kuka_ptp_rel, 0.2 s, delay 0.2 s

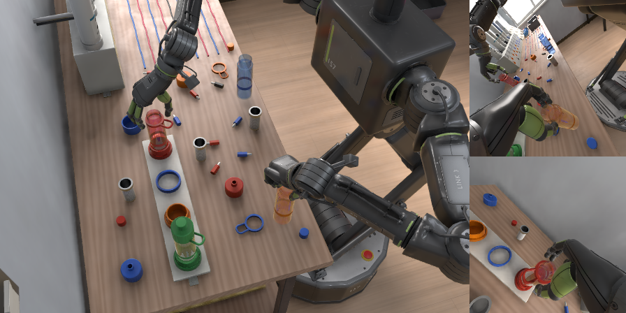R joints 100 48 -107 107 60 -62 69, 538 -185 158, -1 0 -100, 100 3 -1, 59, tips 15 10 124, 24 84 125, 6 84 125, -10 41 65, -21 39 59. L joints 82 67 -88 129 104 -56 -34, 323 150 148, 0 0 -100, -1 100 0, 38, tips 15 -21 124, 24 -74 125, 6 -74 125, -10 -40 65, -22 -39 59. Torso joints 414. Base. Camera 700 644 1120, -25 -53 -81, -90 43 0

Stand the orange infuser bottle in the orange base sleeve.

R: GRIP(59.2)
L: PTP_REL {A1 -0.08, A2 0.04, A3 -0.03, A4 -0.05, A5 -0.02, A6 0.04, A7 -0.12}
L: GRIP(19.2)
L: SET_thumb({thumb_x 0.0, thumb_y 3.1, thumb_z 0.5})
L: SET_index({index_x -0.1, index_y -2.2, index_z -0.5})
L: SET_middle({middle_x 0.0, middle_y 3.1, middle_z 0.4})
